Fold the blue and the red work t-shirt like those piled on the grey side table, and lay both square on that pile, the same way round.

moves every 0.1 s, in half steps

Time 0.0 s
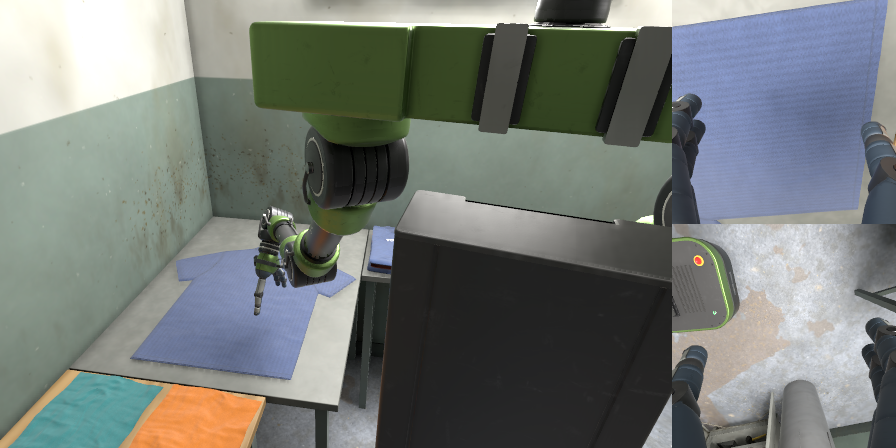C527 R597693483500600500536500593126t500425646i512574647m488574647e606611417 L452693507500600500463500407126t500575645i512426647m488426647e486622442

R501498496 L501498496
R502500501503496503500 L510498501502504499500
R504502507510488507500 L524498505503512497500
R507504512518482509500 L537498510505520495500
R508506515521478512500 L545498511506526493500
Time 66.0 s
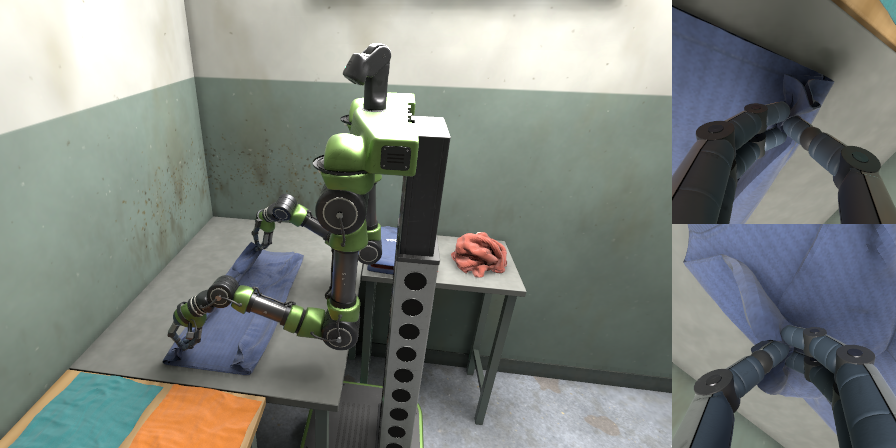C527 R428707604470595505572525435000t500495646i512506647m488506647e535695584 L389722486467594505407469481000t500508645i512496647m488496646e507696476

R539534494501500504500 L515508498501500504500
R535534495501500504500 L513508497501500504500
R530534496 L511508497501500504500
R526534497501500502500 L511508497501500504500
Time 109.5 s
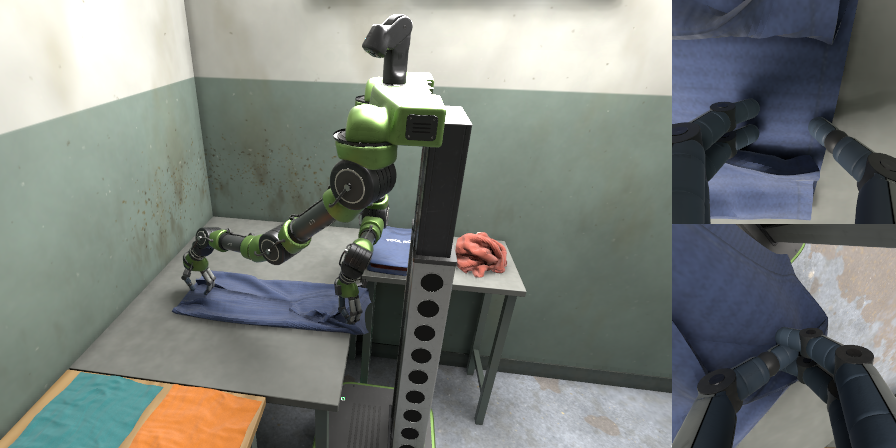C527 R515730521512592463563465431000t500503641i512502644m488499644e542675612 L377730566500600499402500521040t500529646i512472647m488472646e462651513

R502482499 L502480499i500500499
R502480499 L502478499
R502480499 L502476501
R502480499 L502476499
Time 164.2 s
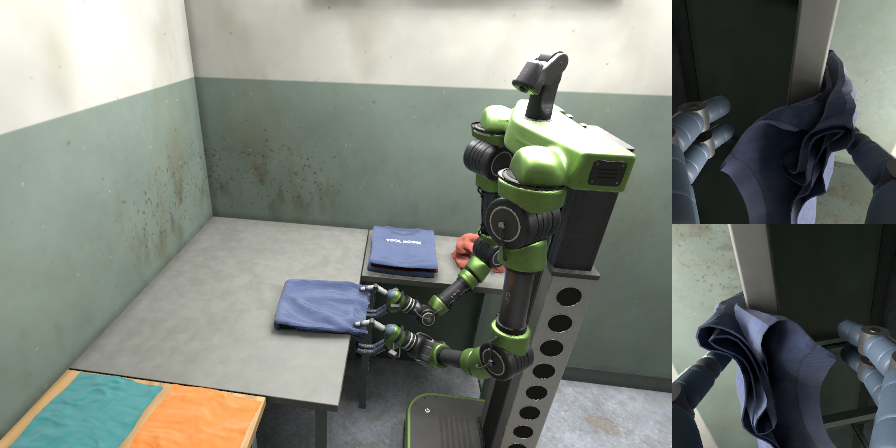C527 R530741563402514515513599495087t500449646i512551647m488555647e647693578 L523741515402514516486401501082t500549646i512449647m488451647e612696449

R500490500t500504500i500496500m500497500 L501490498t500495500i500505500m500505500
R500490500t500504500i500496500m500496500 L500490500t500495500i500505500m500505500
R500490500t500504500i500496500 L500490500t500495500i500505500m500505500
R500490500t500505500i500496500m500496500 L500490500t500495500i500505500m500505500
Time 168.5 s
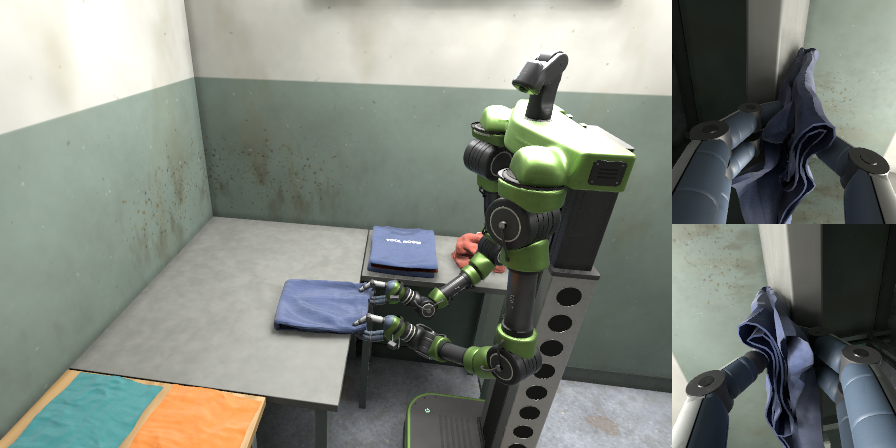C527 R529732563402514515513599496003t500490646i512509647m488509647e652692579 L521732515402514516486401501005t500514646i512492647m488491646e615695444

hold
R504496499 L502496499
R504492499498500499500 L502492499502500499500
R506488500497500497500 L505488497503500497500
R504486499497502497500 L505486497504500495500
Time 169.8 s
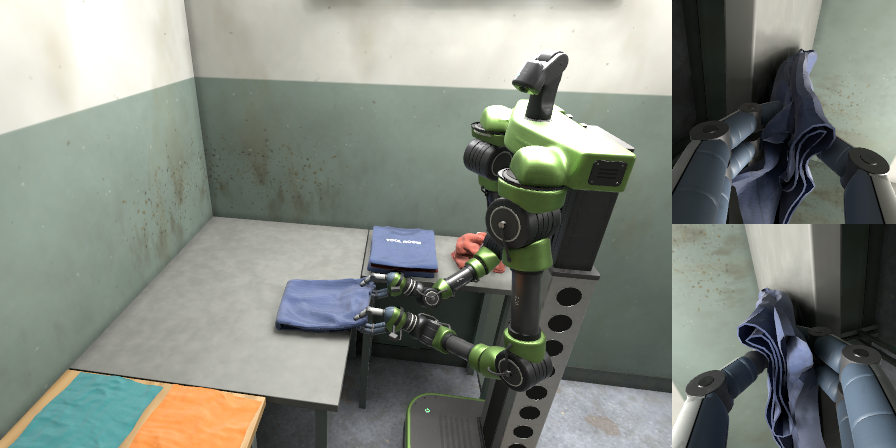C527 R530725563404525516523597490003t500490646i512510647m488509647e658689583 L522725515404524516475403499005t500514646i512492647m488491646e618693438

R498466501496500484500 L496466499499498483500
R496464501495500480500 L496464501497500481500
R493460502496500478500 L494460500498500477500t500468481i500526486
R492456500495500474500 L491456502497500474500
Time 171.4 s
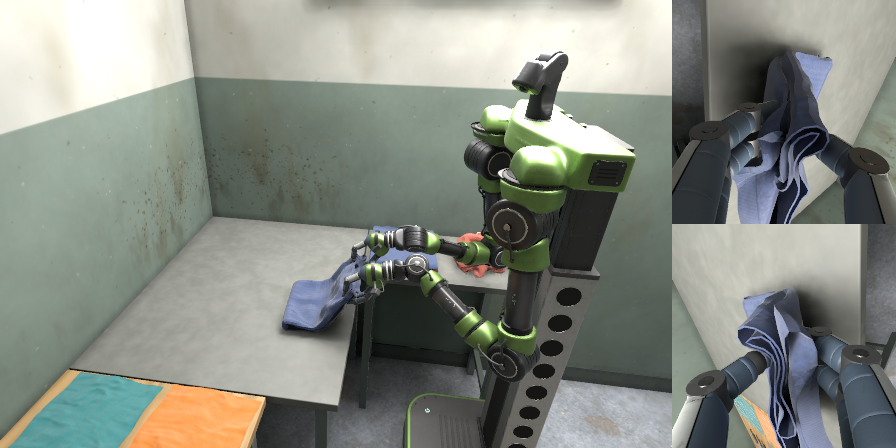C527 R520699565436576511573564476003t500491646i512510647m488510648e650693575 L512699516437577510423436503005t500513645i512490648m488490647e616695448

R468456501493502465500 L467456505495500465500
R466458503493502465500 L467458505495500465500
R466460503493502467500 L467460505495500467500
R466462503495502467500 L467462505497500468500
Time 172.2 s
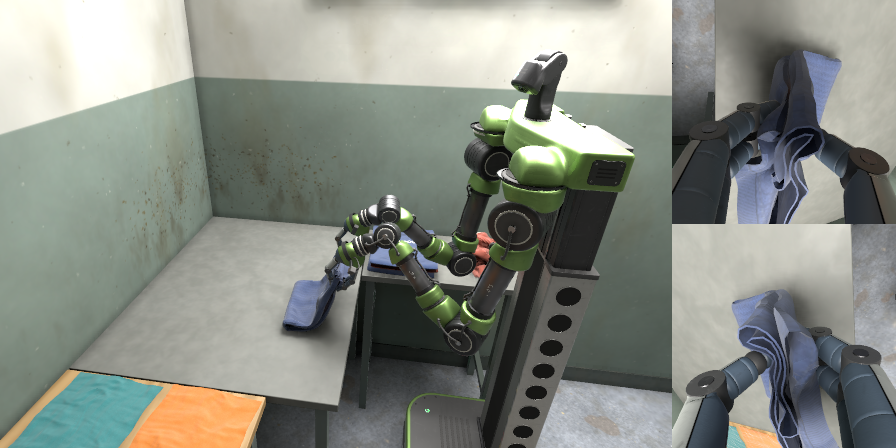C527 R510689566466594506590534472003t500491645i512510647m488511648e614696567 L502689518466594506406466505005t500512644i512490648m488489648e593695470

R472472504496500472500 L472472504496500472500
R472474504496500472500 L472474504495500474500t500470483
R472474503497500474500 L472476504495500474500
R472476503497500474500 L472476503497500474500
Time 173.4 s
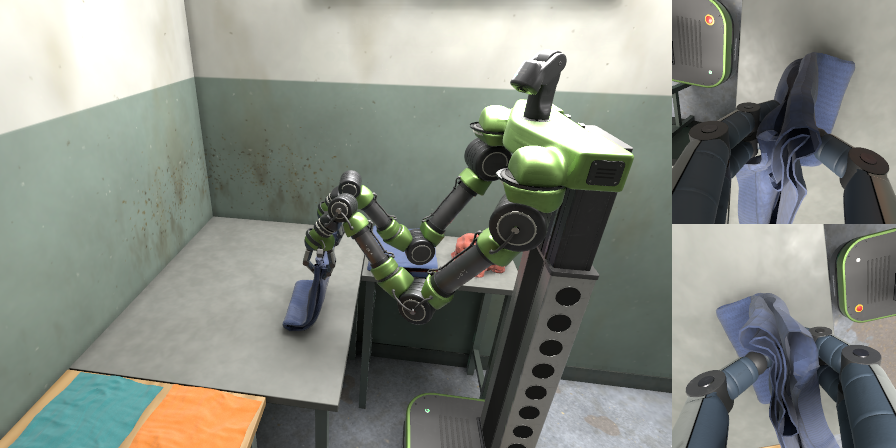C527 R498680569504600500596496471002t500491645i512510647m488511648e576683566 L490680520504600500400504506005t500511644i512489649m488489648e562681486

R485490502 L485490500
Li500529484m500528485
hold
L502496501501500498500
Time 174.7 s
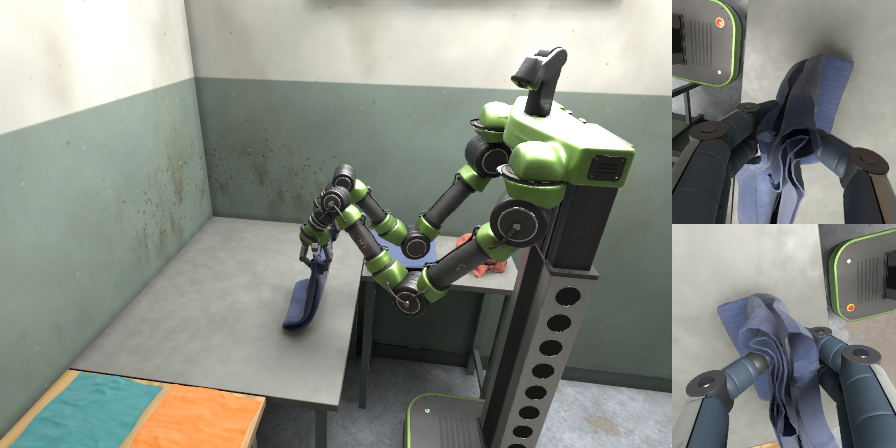C527 R496676569508600499595492471002t500491645i512510647m488511648e572677566 L488675520508600499401508506005t500511644i512489649m488489648e558675487

R504430499e490436499 L502430499e493436502
R502432499e492436500 L502432499e493436502
R502436499e494438500 L502436499e496438501
R502440501e496440501 L502440499e498440501
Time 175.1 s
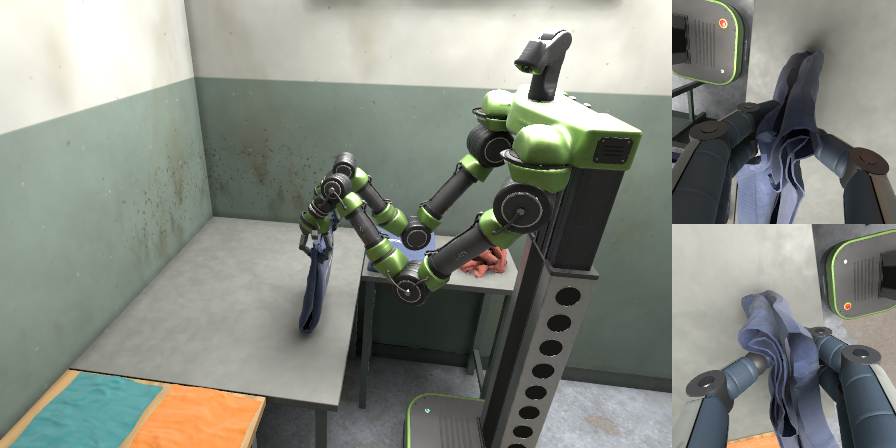C527 R496665569508600499595492471002t500491645i512510647m488511648e571668566 L488665520508600499401508506005t500511644i512489649m488489648e557666488

R502440501e496440501 L502440499e498440501
R502442501e498440499 L502442499e498440499
R502438499e496438499 L502438499e498438501
R502442499e498440499 L502440499e498440499
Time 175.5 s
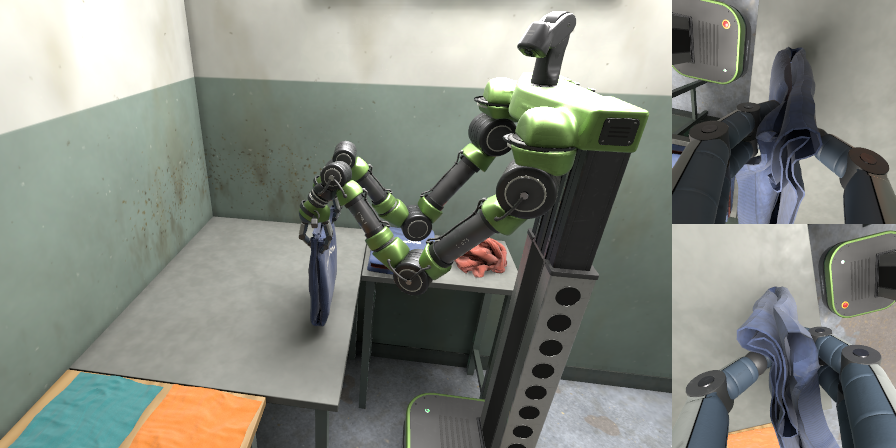C527 R496656569508600499595492471002t500491645i512510647m488511648e571659566 L488656520508600499401508506005t500511644i512489649m488489648e557657488

R502440499e498440499 L502440499e498440501
R502442499e498440499 L502442499e498440499
R502440499e496438499 L502440499e498440501
R502442499e498440499 L502442499e498440499
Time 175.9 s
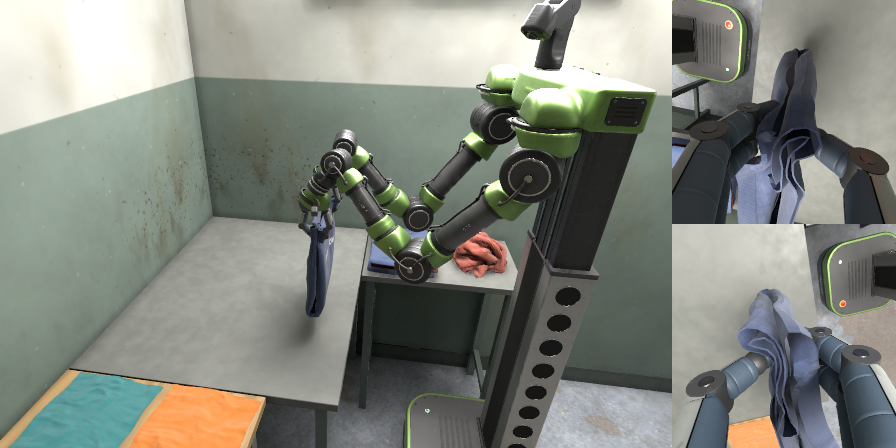C527 R496647569508600499595492471002t500491645i512510647m488511648e571650566 L488647520508600499401508506005t500511644i512489649m488489648e557647488

R502440499e496440501 L502440499e498440501
R504440501e496440501 L502440499e498440501
R504440501e496440501 L502440499e498440501
R502446501e500442500 L502444501e500442500
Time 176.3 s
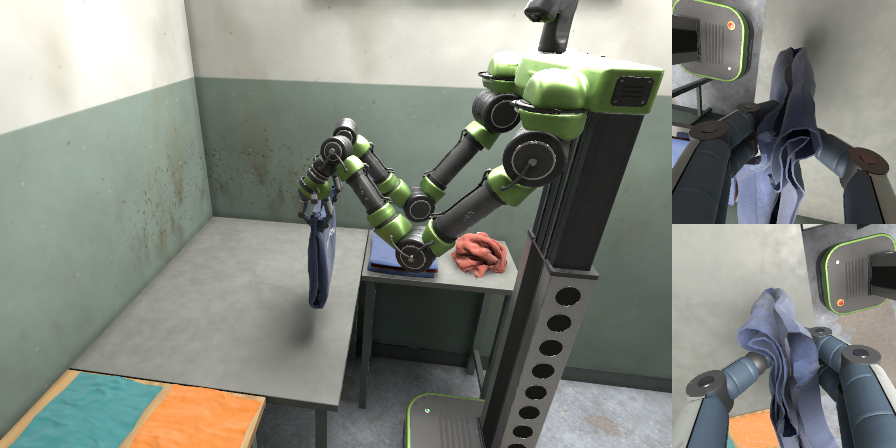C527 R496638569508600499595492471002t500491645i512510647m488511648e571641566 L488638520508600499401508506005t500511644i512489649m488489648e557639488

R502456499e504446501 L502454501e503446497
R502470499e504460501 L502470499e503462497
L504484499
hold
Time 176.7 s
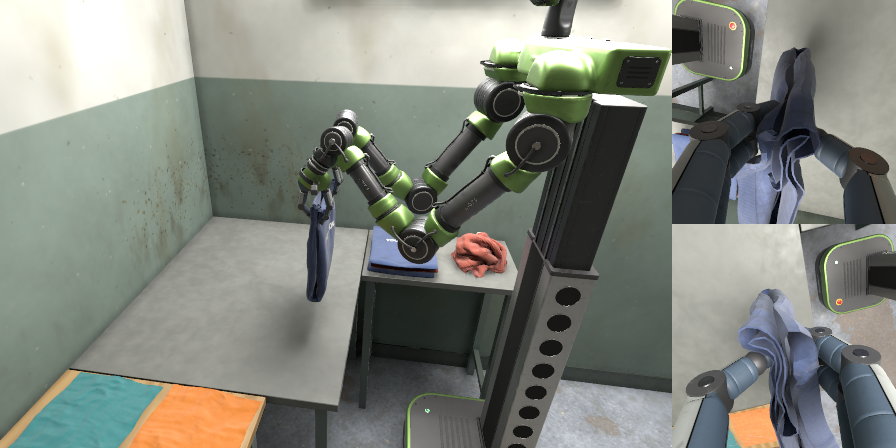C527 R496633569508600499595492471002t500491645i512510647m488511648e572634566 L488633520508600499401508506005t500511644i512489649m488489648e558632487

hold
hold
hold
L502496499
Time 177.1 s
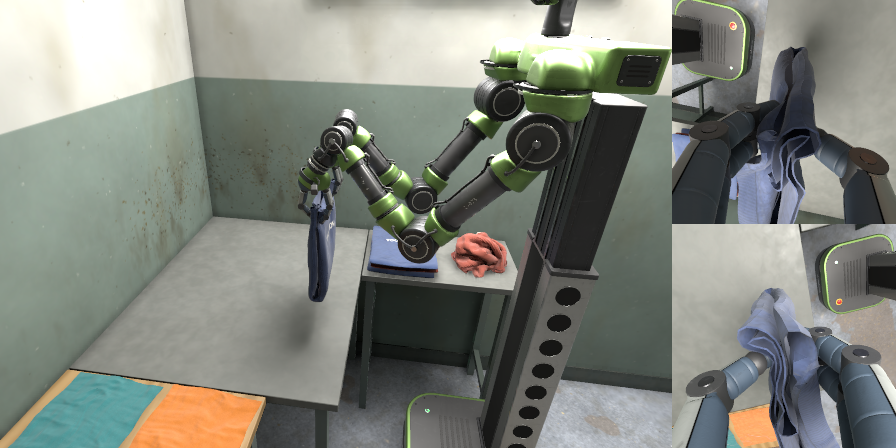C527 R496633569508600499595492471002t500491645i512510647m488511648e572634566 L488633520508600499401508506005t500511644i512489649m488489648e558632487

hold
hold
hold
hold
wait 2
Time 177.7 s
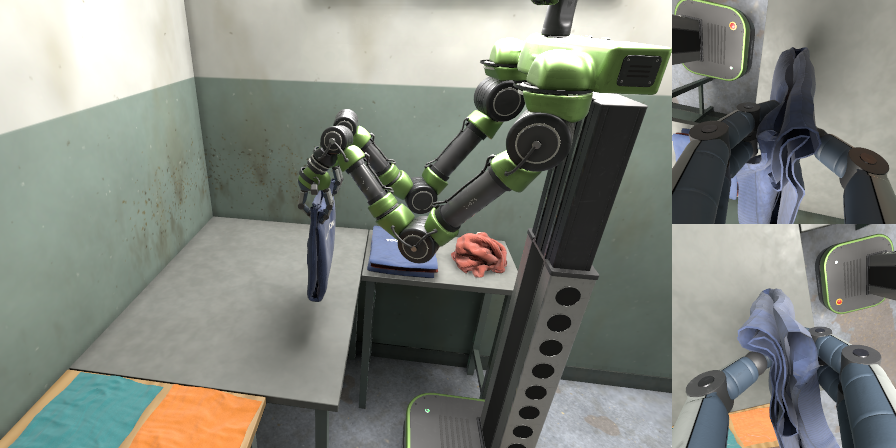C527 R496633569508600499595492471002t500491645i512510647m488511648e572634566 L488632520508600499401508506005t500511644i512489649m488489648e558632487

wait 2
R507498498 L505498497
R510498494 L510500494500498500500
R515500490 L515500490
R521500485 L521502485
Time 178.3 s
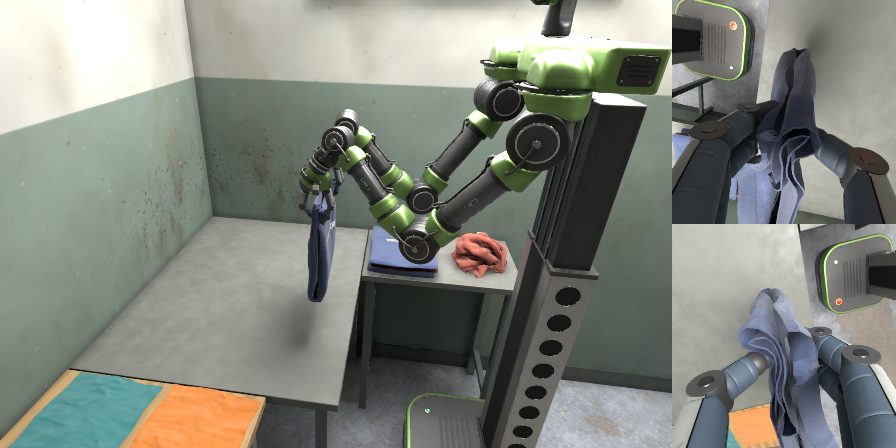C527 R497633568508600499595492471002t500491645i512510647m488511648e573634566 L489633520508600499400508505005t500511644i512489649m488489648e559632487

R527502478 L527502478499498502500
R532504476 L532504474
R537506471501498502500 L537504471499496502500
R540506468 L540504468499496502500
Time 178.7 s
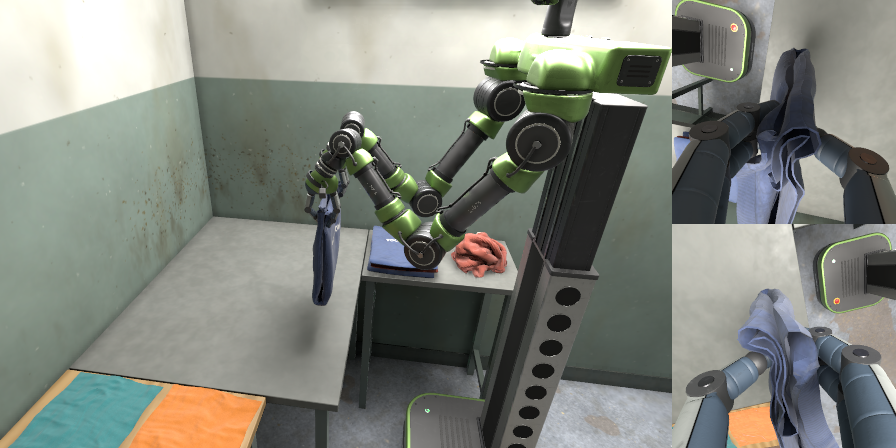C527 R502634564507600499596493471002t500491645i512510647m488511648e576636565 L494633516507600499400507504005t500511644i512489649m488489648e562635485

R545506465501498504500 L546506463499496502500
R550506462 L549508460499496502500
R553508459499498502500 L554508457501496502500
R556508456499498502500 L556510456501494502500
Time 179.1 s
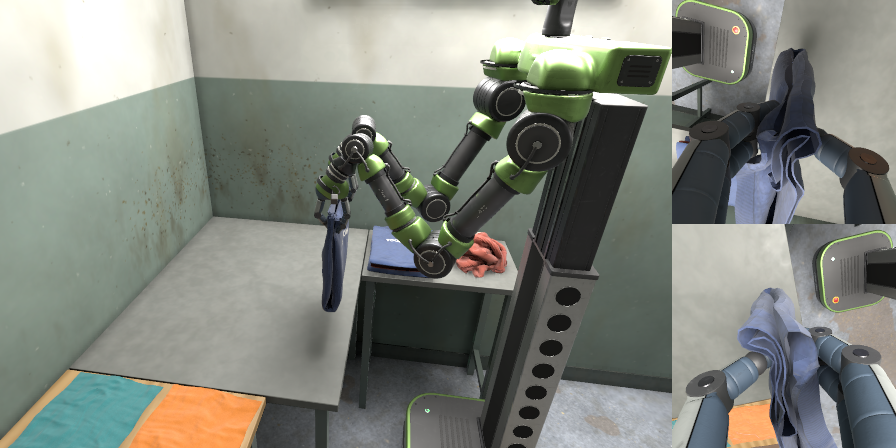C527 R509635558505600500596495472002t500491645i512510647m488511648e582639563 L501635510505600499400505502005t500511644i512489649m488489648e568639481

R559510454499496502500 L559508454501494504500
R561508453501496504500 L561510455
R561510453 L561510455499496504500
R561510453501498504500 L561510453499494502500
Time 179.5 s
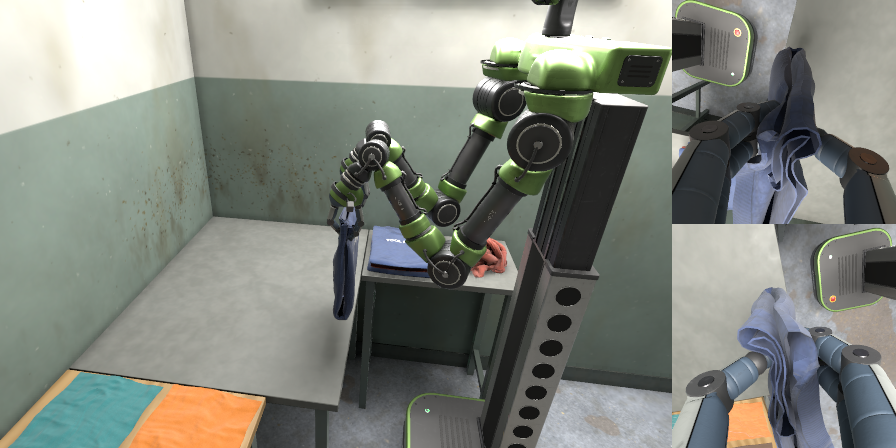C527 R518636551503600500597497474002t500491645i512510647m488511648e589643560 L510637502503600500400503499005t500511644i512489649m488489648e576643476

R559510454 L561508453499494502500
R559508454499498504500 L559508454499494502500
R556508456 L558508456499496504500
R556508457499498502500 L556510457499496504500
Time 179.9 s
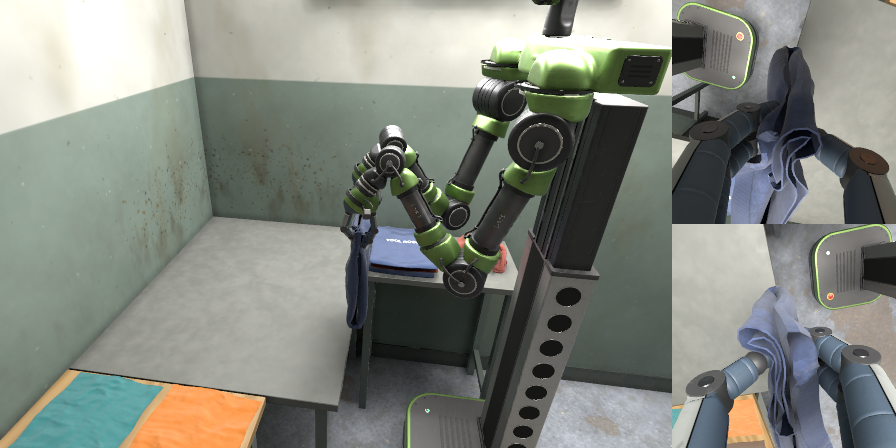C527 R526638543501600500597499475002t500491645i512510647m488511648e597645559 L519638495501600500400501497005t500511644i512489649m488489648e585647471

R553508461499498502500 L553508461499496502500
R548508464501498502500 L548508464499496502500
R544506469 L542506468499496502500
R539506472499498502500 L537506471499496502500
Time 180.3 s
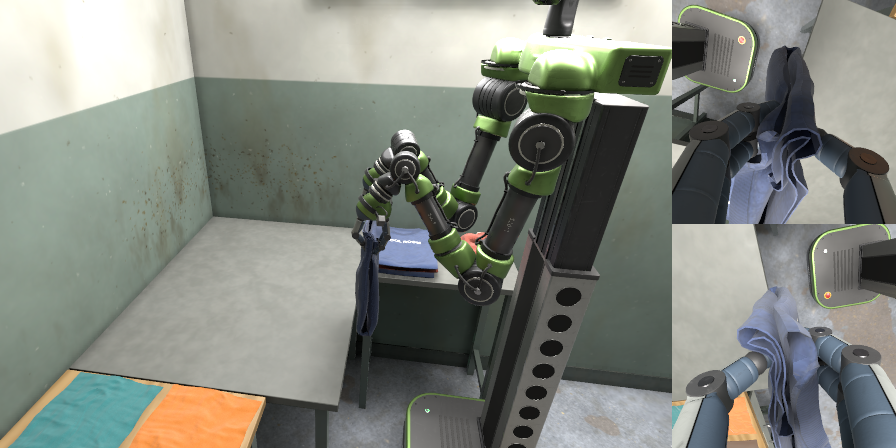C527 R533639538500600501597500476002t500491645i512510647m488511648e603647558 L526640489500600500400500495005t500511644i512489649m488489648e594649466

R534504476499498502500 L534504476
R529504479 L529504479499496502500
R523502484 L521502485
R518502488 L515504490
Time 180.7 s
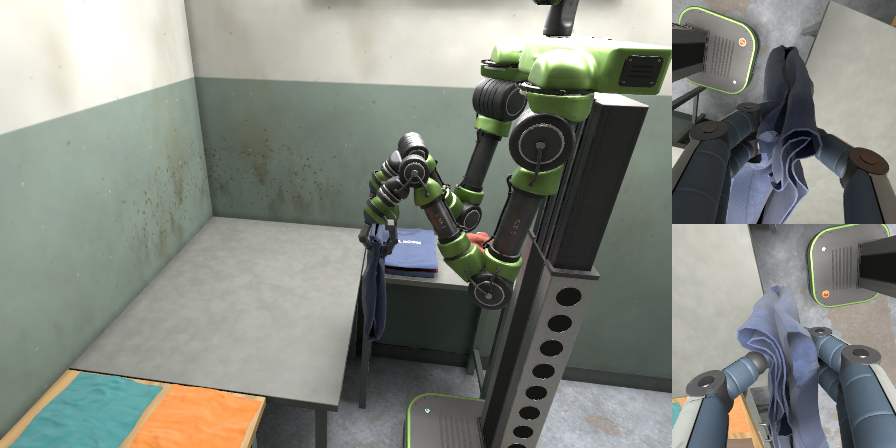C527 R537640534499600500597501477002t500491645i512510647m488511648e606647559 L529640486498600500400498493005t500511644i512489649m488489648e599649463

L508502494
hold
hold
hold
hold
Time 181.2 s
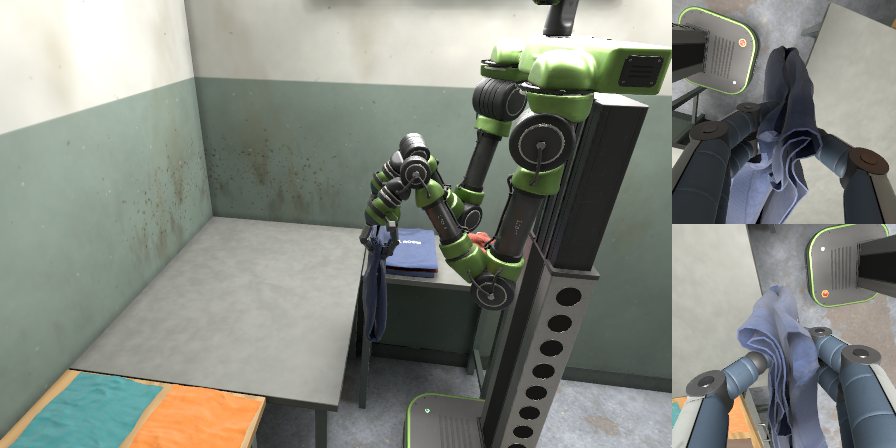C527 R538640534499600500597501476002t500491645i512510647m488511648e607648559 L530641486498600500400498493005t500511644i512489649m488489648e600649462

hold
hold
B500501498
B501502493
R502498499 B501504487
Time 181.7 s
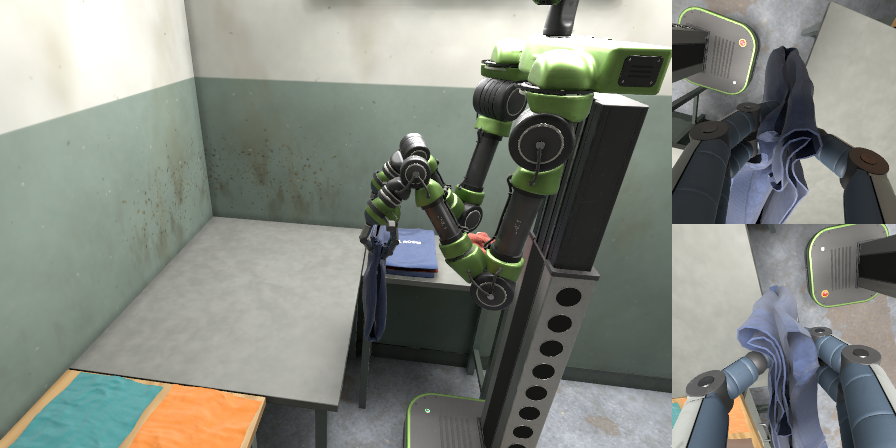C527 R538640534499600500597501476002t500491645i512510647m488511648e607648558 L530641486498600500400498494005t500511644i512489649m488489648e600649462

B502505480
B503507472
B504509465
B504512459
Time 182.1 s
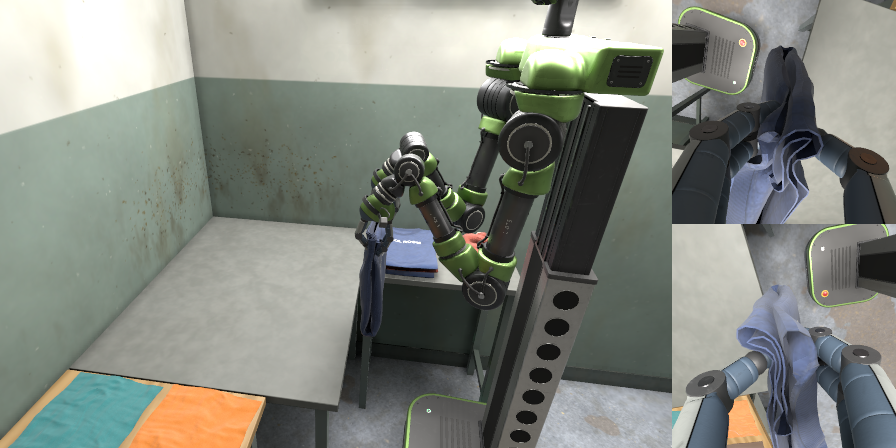C527 R539640539499600500595501468002t500491645i512510647m488511648e609648558 L526641492498600500400498501005t500511644i512489649m488489648e594649463

B505513454
B506514448
B506515442
B507517437
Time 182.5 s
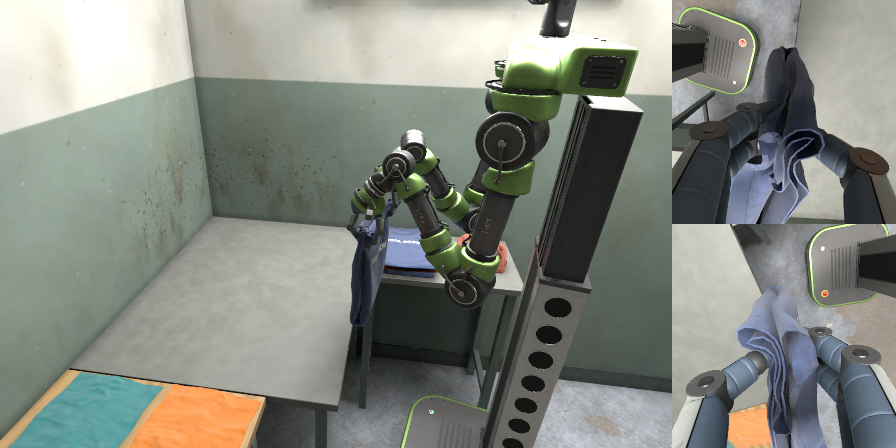C527 R540640548499600500589501455002t500491645i512510647m488511648e613648556 L521641503498600500401498516005t500511644i512489649m488489648e584649464

B508519432
B508520428
B508520424
B509521421
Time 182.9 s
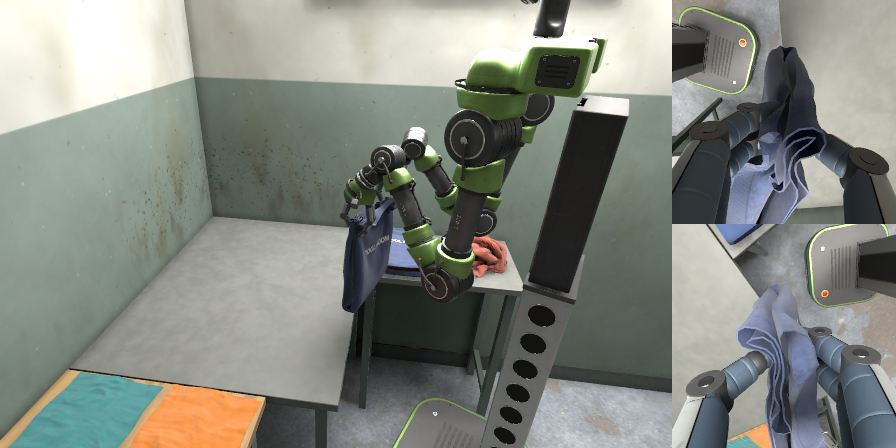C527 R545640559500600501578501437002t500491645i512510647m488511648e618648552 L517641519499600500407499536005t500511644i512490649m488489648e571649468

L504498499 B510522418
B510522416
B510522415
R502500501502500501500 B510523414
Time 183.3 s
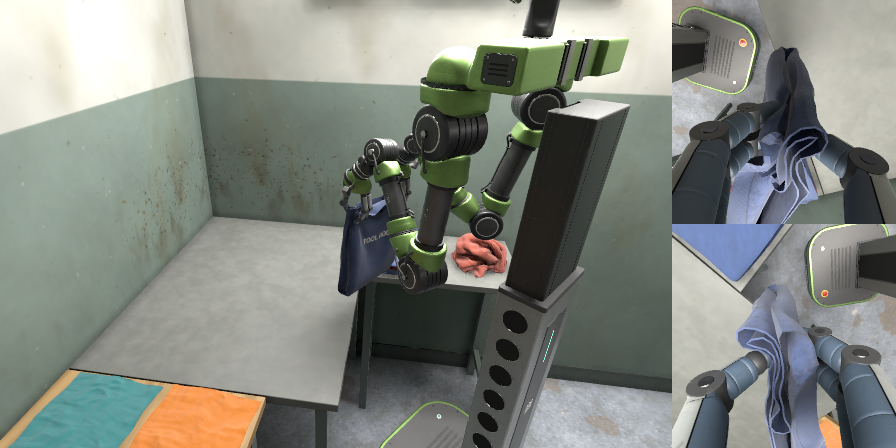C527 R554640572500600501560501420002t500491645i512510647m488511648e623648547 L517641540499600501418499558005t500512644i512490648m488489648e556649477

B510524413
B510523413
R503498497 B510523414
B510523415
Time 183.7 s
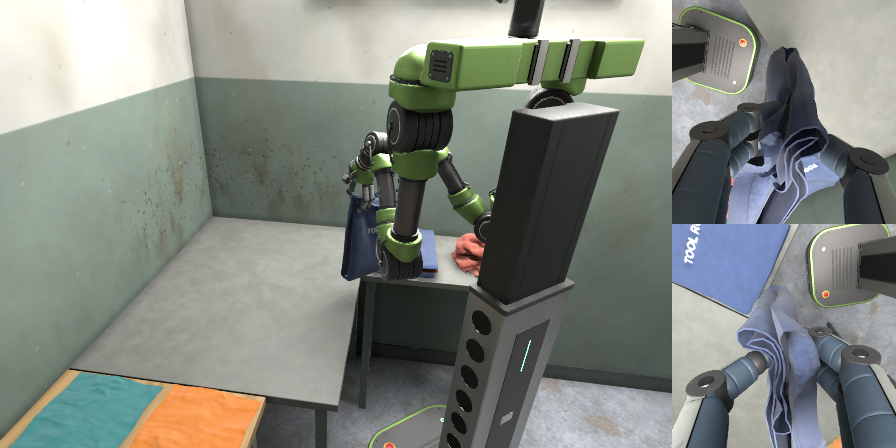C527 R566640581500600502538501407002t500491645i512510647m488511648e626648540 L522641560499600501436499577004t500512644i512490648m488490648e544649489

B510522417
B509521420
B509521422
B508520425
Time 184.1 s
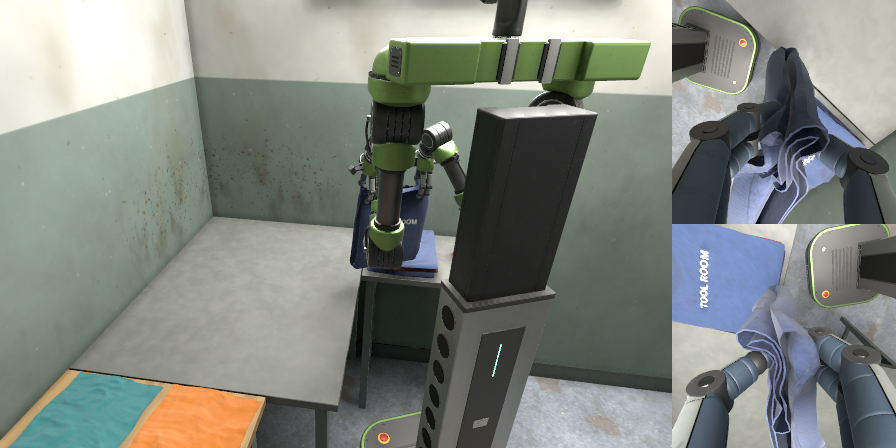C527 R579640588500600501515501401002t500491645i512510647m488511648e627648533 L531641578499600501456499590004t500511644i512490648m488490647e536649504

B508519429
B507518434
B507517439
B506515444
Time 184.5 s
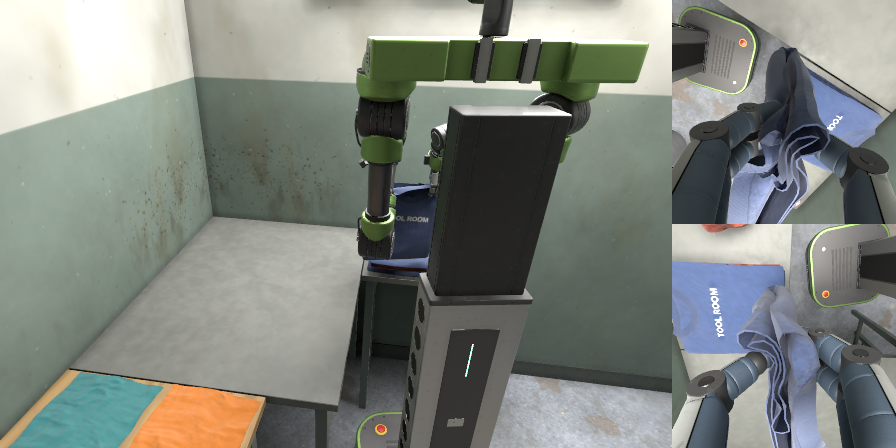C527 R590640590501600501495501400002t500491645i512510647m488511648e627648527 L542641590499600501475499597004t500511644i512490648m488490647e531649516

B506513450
B505512455
B504511461
B503509468
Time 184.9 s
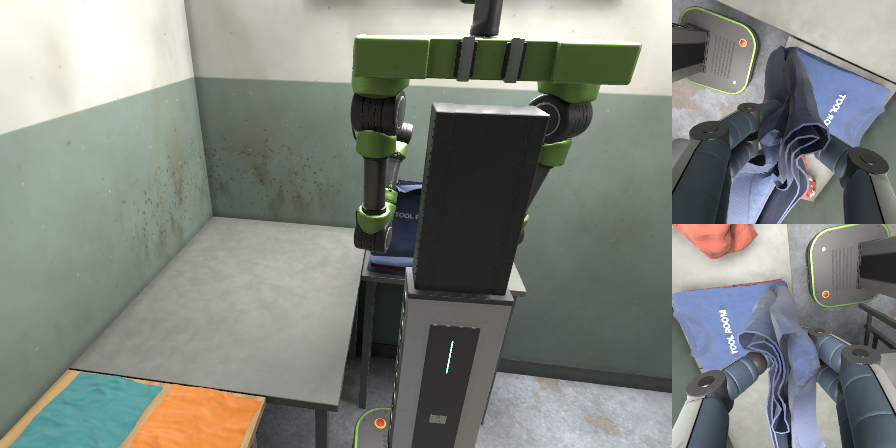C527 R599640591501600501481501402002t500491645i512510647m488511648e626648523 L550641597499600501488499599004t500511644i512490648m488490647e530649526

B502507475
B502505482
B501503488
hold
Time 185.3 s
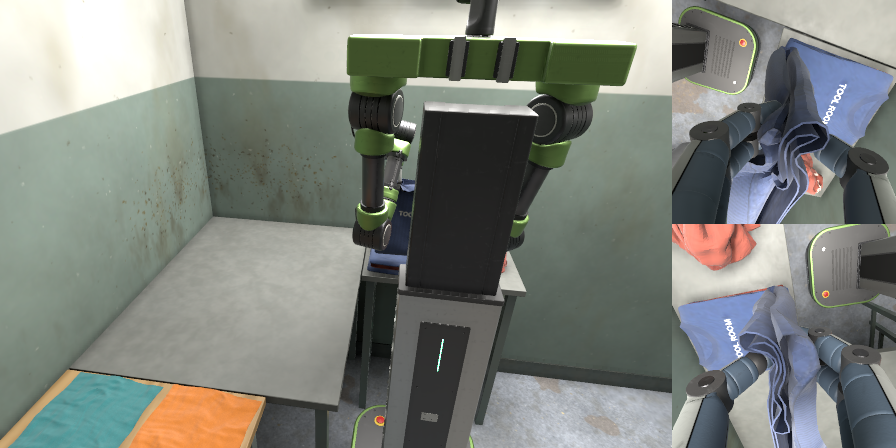C527 R602640591501600501475501403002t500491645i512510647m488511648e626648521 L554641600500600501494499600004t500511644i512490648m488490647e530649530

hold
hold
hold
hold
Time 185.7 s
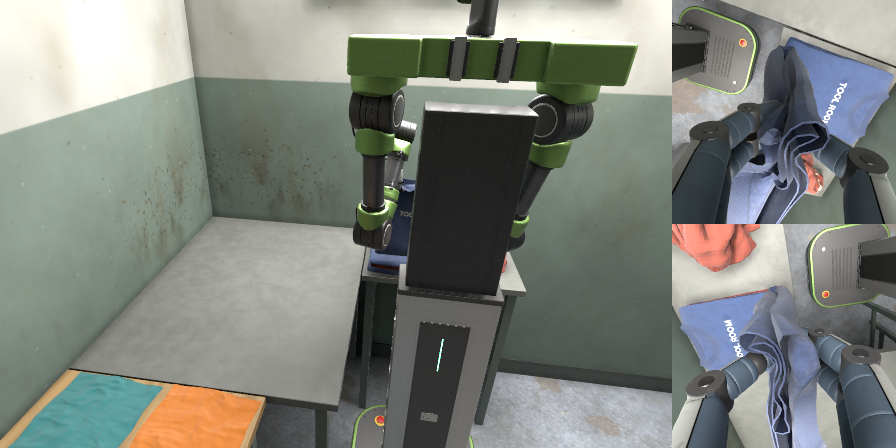C527 R602640591501600501475501403002t500491645i512510647m488511648e626648521 L554641599500600501494499600004t500511644i512490648m488490647e530649530

hold
hold
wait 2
R498500493 L498506499
R493502490 L493512502
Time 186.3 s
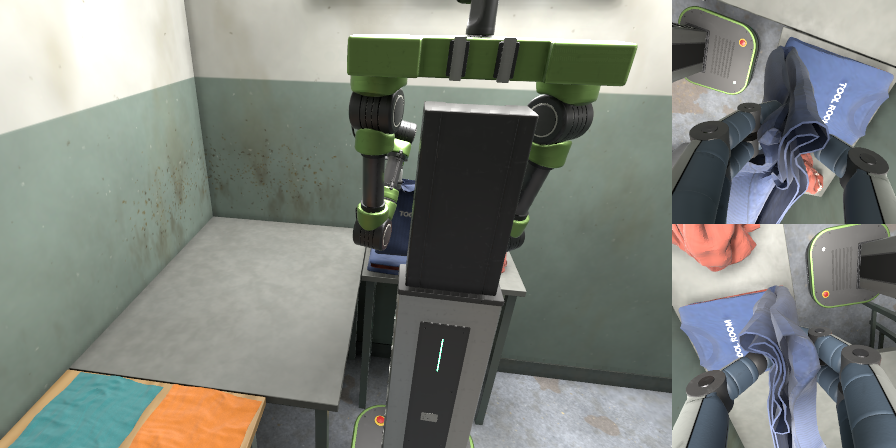C527 R602640591501600501475501403002t500491645i512510647m488511648e626648521 L554641600500600501494499600004t500511644i512490648m488490647e530649530

R489504489 L491518504498500499500
R487504486 L490520506
R489506489498500501500 L490520506
R491508489 L490522506
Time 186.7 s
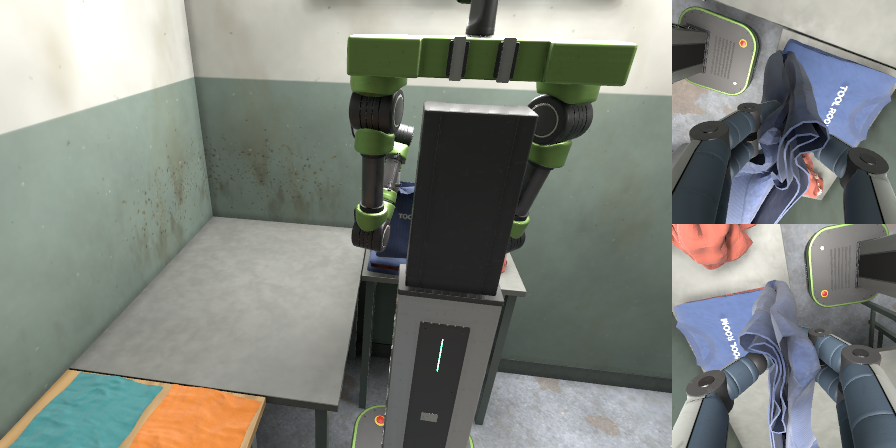C527 R600641589501600501475501403002t500491645i512510647m488511648e626648520 L553645601500600500494500600004t500511644i512490648m488490647e529650528

R491510489 L493522504
R493510490 L493522502
R494512490 L496522501
R498514493 L496522499
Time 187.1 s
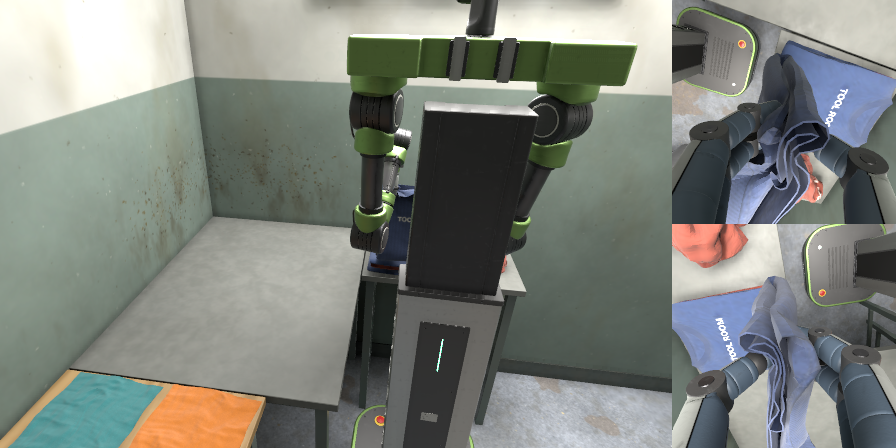C527 R599643588500600500475500403002t500491645i512510647m488511648e626648519 L552648602500600500494500600004t500511644i512490648m488490647e527650525

R499516496 L498524499
R499518496 L498524499
R501522496 L500524500
R501524496 L501522498
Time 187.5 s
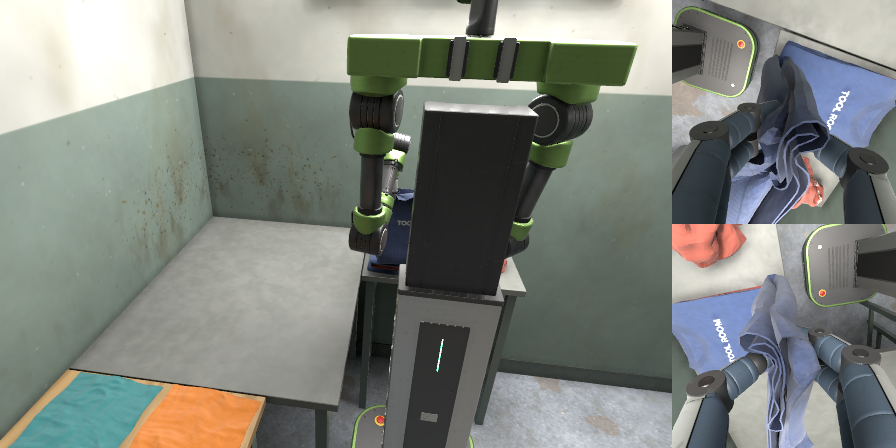C527 R598647588500600500475500403002t500491645i512510647m488511648e628648517 L551652602500600500494500600004t500511644i512490648m488490647e526650522

R502522501 L500520500
R502516507 L501516504498500499500
R503512518 L500512515
R505510533498500501500 L503508526498500499500
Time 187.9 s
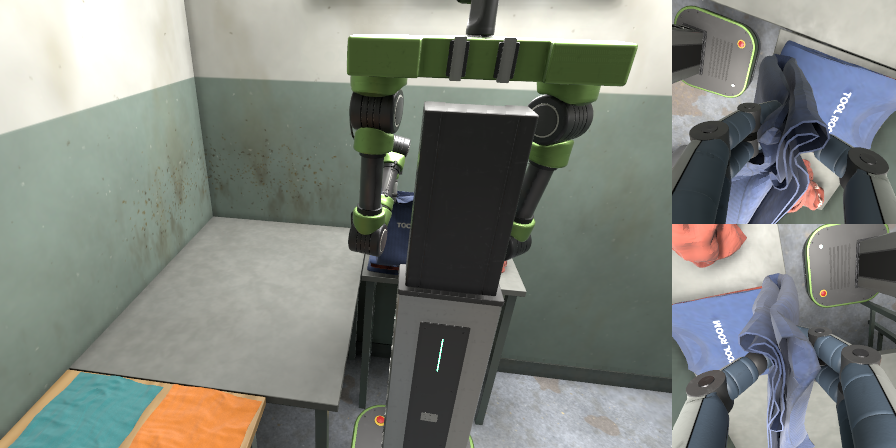C527 R599649589500600500475500403002t500491645i512510647m488511648e629649515 L551655603500600500494500600004t500511644i512490648m488490647e526650521

R507508548496500501500 L504508538498500501500
R508506560496500501500 L505508547496500501500
R508508567496500501500 L506506554496500501500
R509508571496500501500 L505506555494502500500
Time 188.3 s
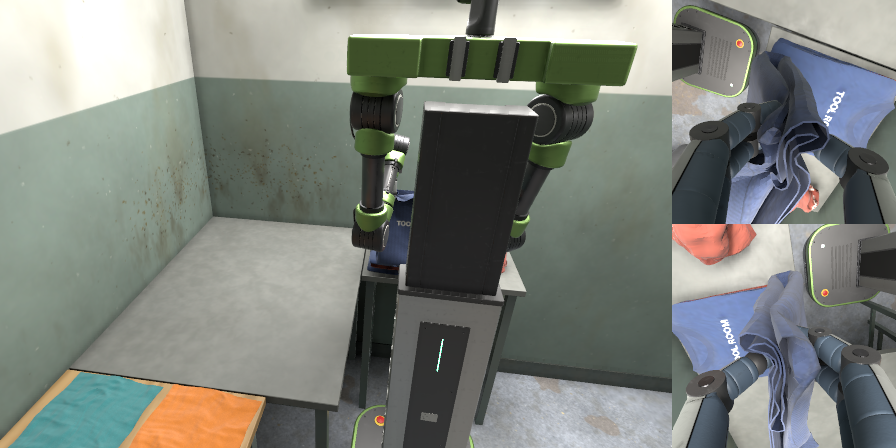C527 R600651599500600497476497403002t500491645i512510647m488511648e627648521 L552656611500600497493503600004t500511644i512490648m488490647e528650527

R509508571496500501500 L505506555
R510510569496500501500 L506508554496500501500
R508514567496500501500 L506512552496500501500
R508516567496500501500 L506516552496500501500
